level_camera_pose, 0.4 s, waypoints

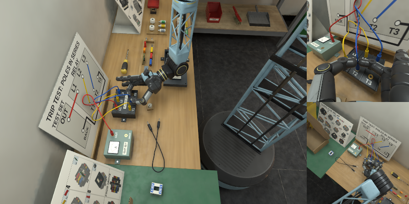R -108 788 519, -82 36 -44, -45 5 89, 1, tips 0 -14 156, 30 113 167, 0 11 159, -30 112 167. Camera 872, 1 85 53, 100 -1 0
R473697380418536456455505589001t500500500i500500500m500500500r500500500

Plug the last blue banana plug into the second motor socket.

R473697380418537456455505589019t500490502i500513489m500511501r500512490
